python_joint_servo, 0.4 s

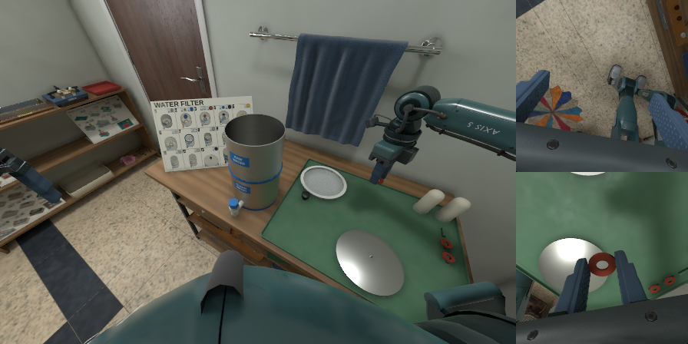R joints 91 74 -91 103 -90 95 5, 406 -404 199, -9 -4 -100, 40 -92 0, 29. L joints 108 84 -89 116 -80 106 -137, 351 398 304, 1 0 -100, 18 -98 0, 110. Torso joints 432. Base. Head -8 45. Camera 110 -11 563, 70 -10 -70, -14 -99 0
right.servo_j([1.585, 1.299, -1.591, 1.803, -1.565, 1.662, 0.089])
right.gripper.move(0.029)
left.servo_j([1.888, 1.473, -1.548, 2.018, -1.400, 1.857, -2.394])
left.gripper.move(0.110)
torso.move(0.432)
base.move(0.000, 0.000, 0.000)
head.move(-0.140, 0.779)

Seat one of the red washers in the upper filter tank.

right.servo_j([1.653, 1.031, -1.523, 1.716, -1.437, 1.742, 0.824])
right.gripper.move(0.000)
left.servo_j([1.880, 1.479, -1.555, 2.023, -1.406, 1.845, -2.396])
torso.move(0.436)
head.move(-0.139, 0.780)
